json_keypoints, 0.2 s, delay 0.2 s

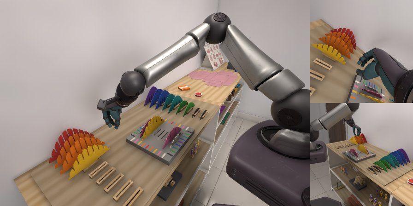R 525 341 158, 6 1 -100, 96 27 6, 14, tips 15 32 124, 23 61 125, 6 61 125, -10 41 65, -21 40 59. Base. Camera 14 503 524, 71 -52 -48, -61 -79 -5
{"arm": {"points": [517.9, 339.9, 278.0, 509.3, 336.3, 157.1, 541.6, 345.4, 159.3], "thumb": [15.0, 32.5, 124.2], "index": [23.4, 60.9, 125.4], "middle": [6.2, 61.4, 125.3], "ring": [-9.8, 41.0, 65.0], "little": [-21.3, 39.7, 58.8]}, "base": [0.0, 0.0, 0.000]}

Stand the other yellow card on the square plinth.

{"arm": {"points": [521.8, 440.5, 257.3, 511.8, 437.2, 136.6, 544.3, 446.1, 138.4], "thumb": [15.0, 32.6, 124.2], "index": [23.4, 61.5, 125.5], "middle": [6.4, 62.2, 125.5], "ring": [-9.9, 41.0, 65.1], "little": [-21.4, 38.7, 59.6]}}
